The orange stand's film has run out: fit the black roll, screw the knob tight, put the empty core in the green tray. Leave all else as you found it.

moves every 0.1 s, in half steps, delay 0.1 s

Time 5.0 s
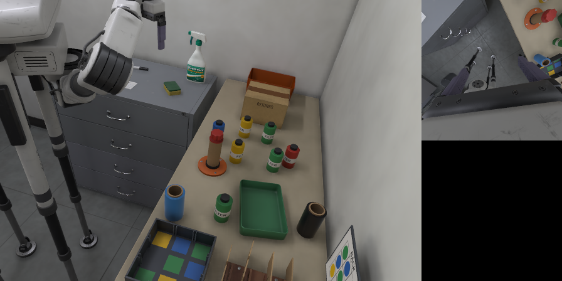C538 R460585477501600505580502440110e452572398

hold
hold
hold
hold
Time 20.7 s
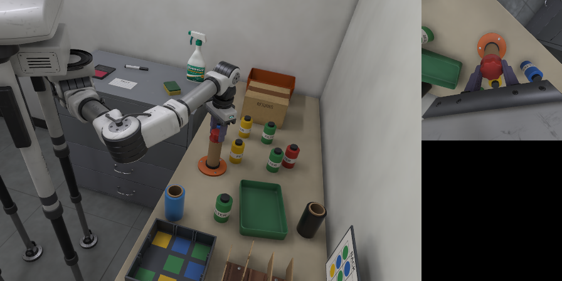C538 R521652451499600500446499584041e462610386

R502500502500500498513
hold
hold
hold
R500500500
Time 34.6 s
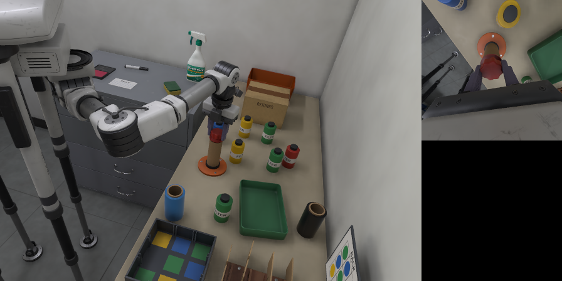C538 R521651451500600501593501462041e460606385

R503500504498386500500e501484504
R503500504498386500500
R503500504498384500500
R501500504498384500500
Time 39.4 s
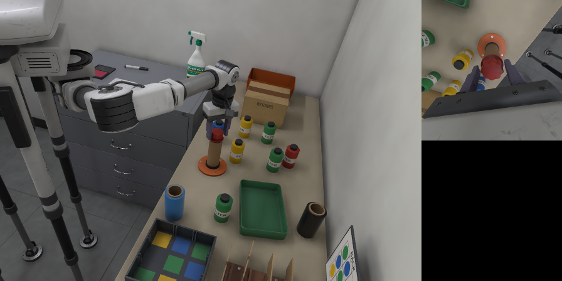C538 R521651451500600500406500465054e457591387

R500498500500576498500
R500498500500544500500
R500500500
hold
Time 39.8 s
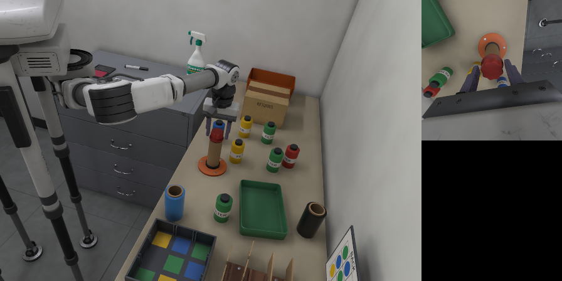C538 R521651451500600500402500520054e456587389

R500500500500500500460
R500500500500500498460
R500500500500500500460
hold
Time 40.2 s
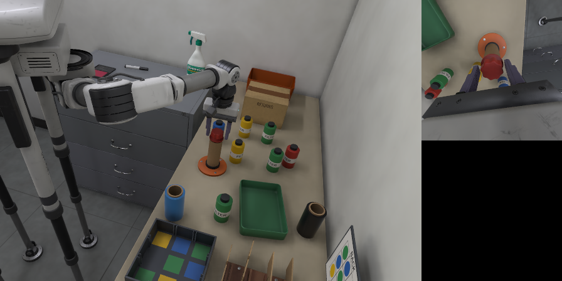C538 R521651451500600500402500521054e456586389

hold
R502500500500500498460
R502500500500494498490
R502500500500470500490
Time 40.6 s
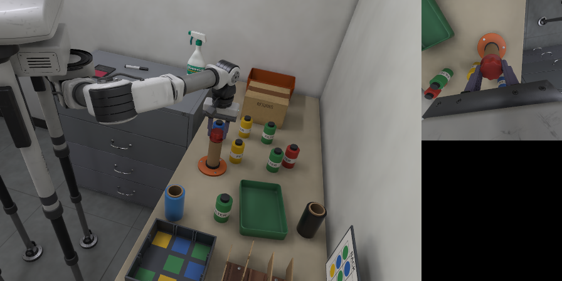C538 R521651451499600500402500521041e456587389

R502500500500442500490
R502500500500414500500e506532491
R502498500500396500500
R502498500500388500500
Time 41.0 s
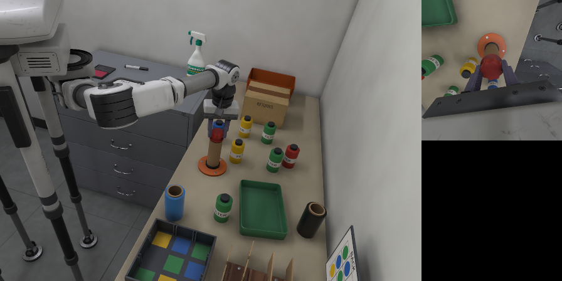C538 R521651451500600500402500482041e457590388

R502498500500386502500
R502498500500384502500
R502498502500384502500
R502498502498386502500
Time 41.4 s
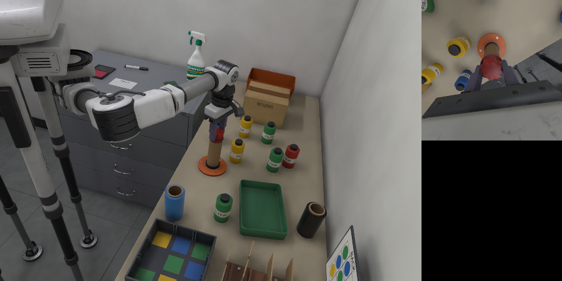C538 R521651451501600500446500416041e458597386

R502496502498386502500
R502496502498386502500
R502496502498386502500
R502496502498384502500
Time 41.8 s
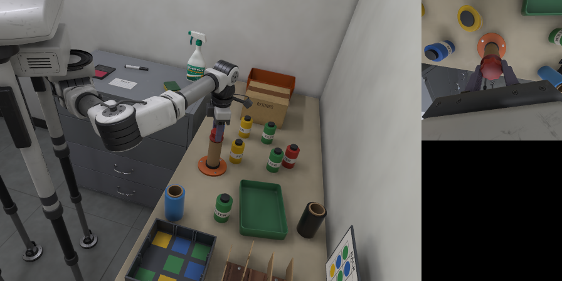C538 R521651451500600501525501403041e459602385

R502494502498384500500
R502494502498386500500e507504505
R502494502498386500500e503488505
R503494504498386500500
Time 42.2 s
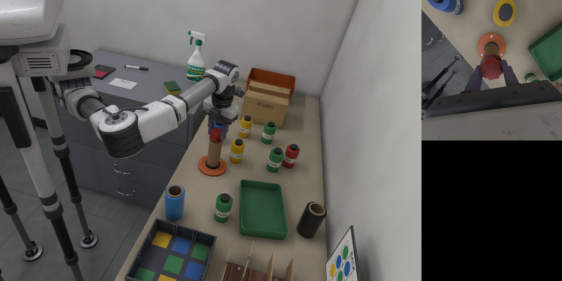C538 R521650451500600501588500453041e460606385

R503494504498384500500
R503492504498384500500e505494505
R500492502498388500500e501478506
R500496502498402500500e500490502
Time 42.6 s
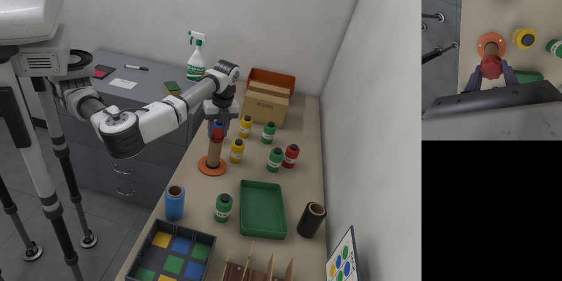C538 R521650451500600500594500534041e460605386

R500500502500424500500
R500500502500456500500
hold
hold
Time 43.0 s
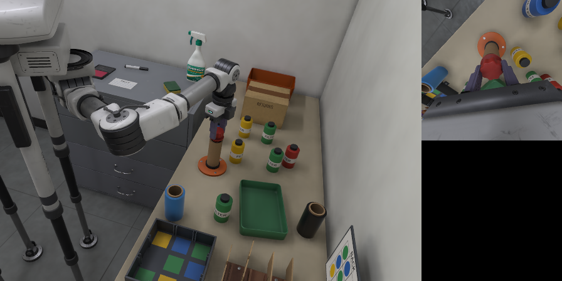C538 R521650451500600500562500579041e461605386

hold
R500486500
R500472500
R500450500e491450508
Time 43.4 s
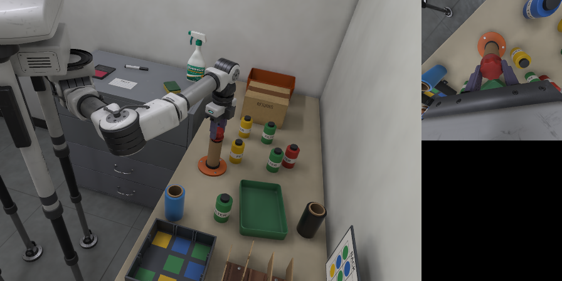C538 R521649451500600500561500579041e461604386

R500438498500508500500e486434509
R494444491500526500500e482448504
R488464482502544500500e476466495
R482484473502566500500
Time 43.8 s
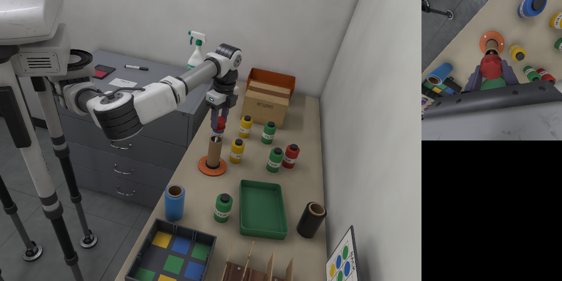C538 R521637450500600500567500574041e458594387

R477496468500586500500e465488481
R474500464500596502500e463492479
R474502463500598502500
R474500463500598500500
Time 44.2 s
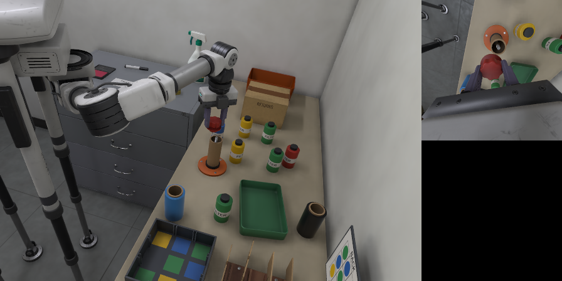C538 R516635444500600500597500525041e451590383

R474500463500598500500
R474500463500600500500e454484483
R476502462500600500500e461504479
R476502464500600500500e463510479
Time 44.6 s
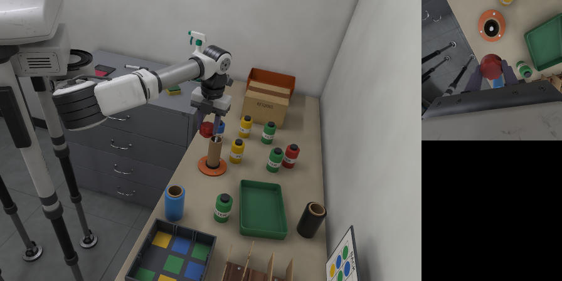C538 R511635436499600501589501454041e441585380

R474508464500598500500e458498484
R474522464498594500500e463512481
R477542466498588500500e467524478
R482570473500570500500e474528481
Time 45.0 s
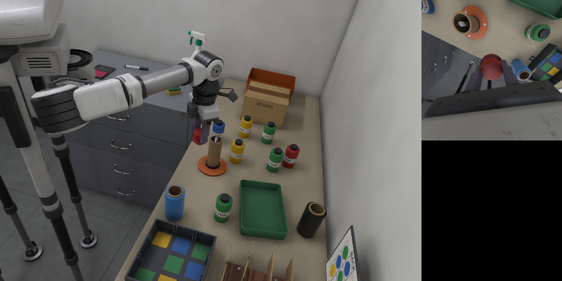C538 R505638428500600501537501407041e432587376

R488592480500550500500e480528484
R492602489500528500500e495536487
R497604496500512500500e506544489
R500600500
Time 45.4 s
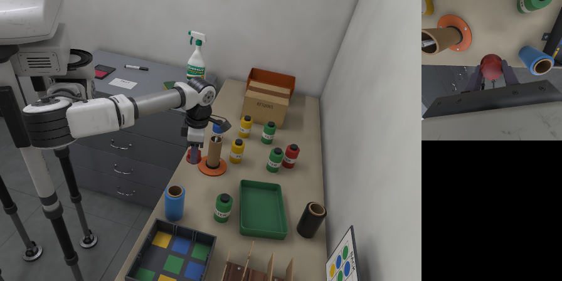C538 R503656424499600501498501400041e429594372

R500590500
R498564500
R498538500
R500516500
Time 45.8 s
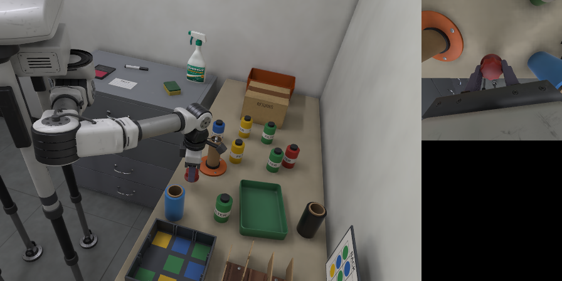C538 R502674424499600501497501400041e431603370

hold
R500500500
R500500500500502500500
hold
hold
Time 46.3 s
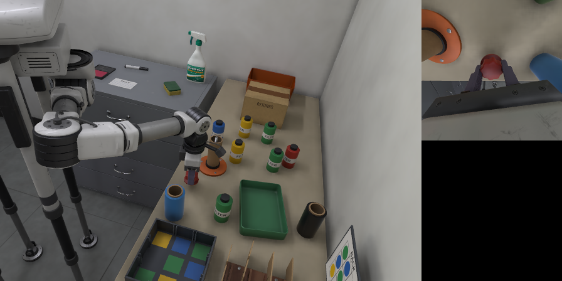C538 R502677424500600501496501400041e431604370

R500508498
R500520498
R502526498
R502522498
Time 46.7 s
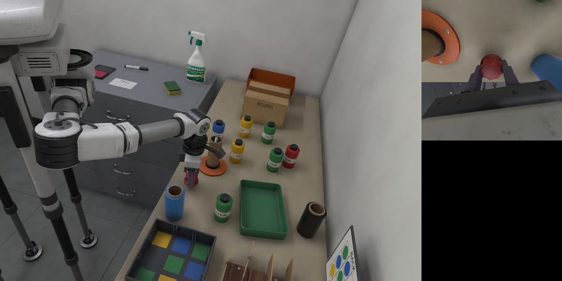C538 R502679424500600501496501400041e431605370

R500512500
R500504500
hold
hold
